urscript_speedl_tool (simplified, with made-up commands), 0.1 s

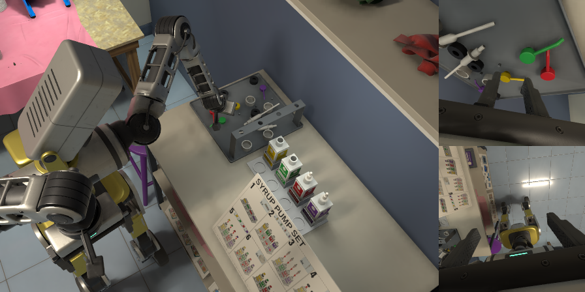R -191 716 233, 0 100 0, -79 0 -62, 110. L 78 1226 941, 30 85 42, -92 15 36, 37. Base. Camera 1302, 3 84 54, 100 -4 0

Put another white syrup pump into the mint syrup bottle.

right: speedl(in_tool([0.000, 0.000, 0.000, 0.00, 0.00, 0.00]), a=5)
right: rq_move(0)
left: speedl(in_tool([0.016, -0.083, 0.005, 0.56, -0.28, 1.10]), a=5)
left: rq_move(170)
set_base([0.000, 0.000, 0.00])
